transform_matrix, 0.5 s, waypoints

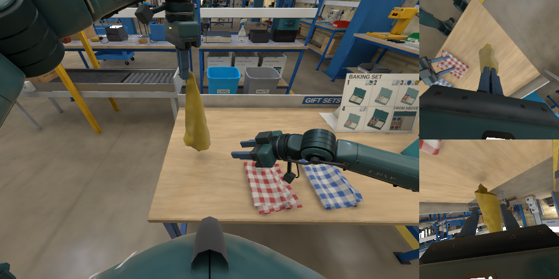R 453 -97 196, 49 66 -57, -80 60 0, 48. L 560 72 393, -3 2 -100, 87 50 -2, 3. Base. Head 0 43. Camera 112 0 556, 73 0 -68, 0 -100 0
right matrix: -0.342 -0.800 0.492 0.453 -0.452 0.599 0.660 -0.097 -0.824 0.003 -0.567 0.196; gripper: 0.048
left matrix: -0.497 0.867 -0.033 0.560 0.867 0.498 0.024 0.072 0.037 -0.016 -0.999 0.393; gripper: 0.003
base: 0.000 0.000 0.000
head: 0.001 0.749

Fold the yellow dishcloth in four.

left matrix: -0.148 0.989 -0.011 0.559 0.988 0.148 0.036 0.072 0.037 -0.005 -0.999 0.393; gripper: 0.000
head: 0.002 0.749
